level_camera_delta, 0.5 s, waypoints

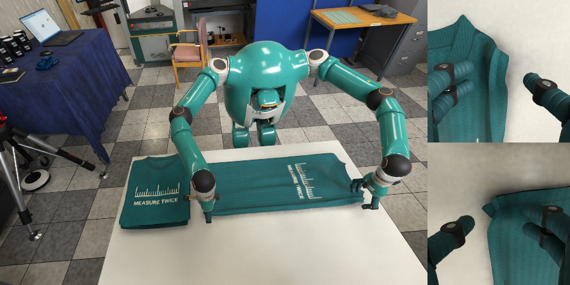R -64 789 396, -1 100 9, -7 -9 99, 50, tips 0 -34 145, 12 33 147, -12 33 147. L 544 789 433, 0 100 9, 6 9 -99, 51, tips 0 35 145, 12 -33 146, -12 -34 147. Base. Camera 829, -4 71 70, 100 6 0

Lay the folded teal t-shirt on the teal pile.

R513382562491500499501t500500500i500500500m500500500 L482382555491500499501t500500500i500500500m500500500 B500500500
